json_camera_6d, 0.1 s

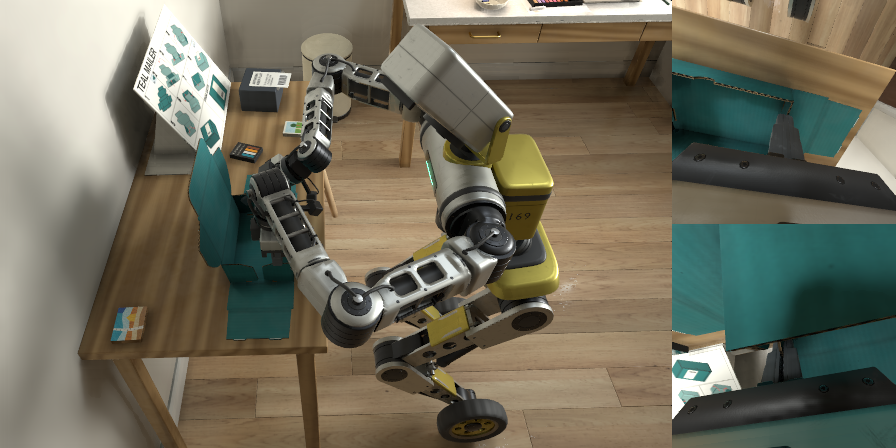R -211 -62 1323, -79 43 44, 2 73 -68, 2. L -124 74 1170, -1 68 74, 4 74 -68, 0. Base. Camera 985, 0 -68 -73
{"right": {"position": [-0.211, -0.062, 1.323], "rotation": [0.619, 0.524, 0.585, 0.023, 0.733, -0.680], "gripper": 0.002}, "left": {"position": [-0.124, 0.074, 1.170], "rotation": [0.999, -0.023, 0.035, 0.041, 0.736, -0.676], "gripper": 0.000}, "base": [0.000, 0.000, 0.000]}

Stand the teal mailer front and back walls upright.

{"right": {"position": [-0.203, -0.052, 1.333], "rotation": [0.515, 0.566, 0.644, 0.032, 0.738, -0.675], "gripper": 0.000}, "left": {"position": [-0.123, 0.079, 1.174], "rotation": [0.999, -0.027, 0.030, 0.040, 0.734, -0.678], "gripper": 0.001}, "base": [0.000, 0.000, 0.000]}
